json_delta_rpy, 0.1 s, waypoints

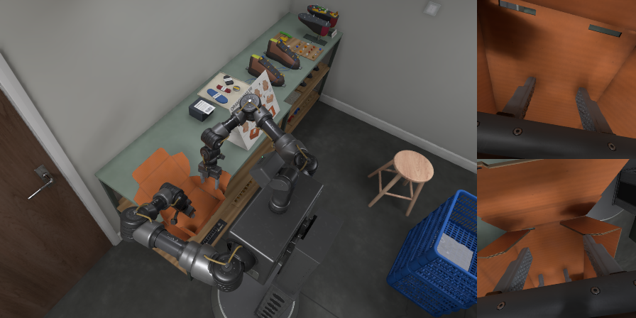R 456 -129 94, -14 22 -97, -99 -12 11, 73. L 468 36 17, 1 -24 -97, 100 3 0, 58. Base. Camera -88 520 1443, 31 -52 -80, -81 -58 6

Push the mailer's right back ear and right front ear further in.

{"right": {"position": {"x": 4.5, "y": 6.8, "z": -14.1}, "rotation": {"roll": 0.5, "pitch": -1.7, "yaw": -1.5}, "grip": 0.56}, "left": {"position": {"x": 1.1, "y": -1.0, "z": -12.1}, "rotation": {"roll": -0.4, "pitch": -0.5, "yaw": -0.3}}, "base": {"forward": 0.1, "left": 0.0, "turn_left": 0.0}}
